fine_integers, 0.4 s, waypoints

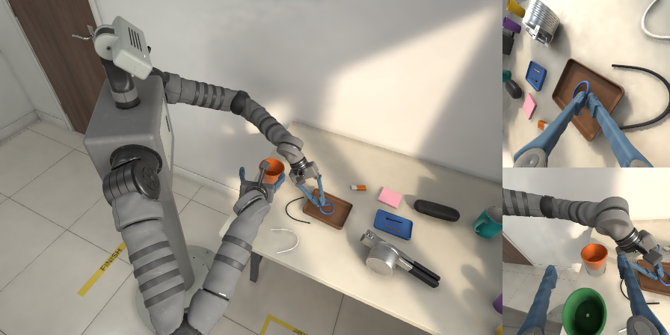R 402 -88 191, 28 86 -44, 95 -31 -1, 124. L 629 -112 34, 45 -46 -77, -77 24 -59, 2. Camera 249 -767 944, 12 69 -72, 99 -15 2
40196,-8759,19150,-18127,-13112,-11260,12400,62879,-11214,3421,-15615,23702,-10079,201

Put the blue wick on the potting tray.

40198,-8762,19147,-18126,-13113,-11260,12400,62875,-11233,3410,-15624,23707,-10060,1615
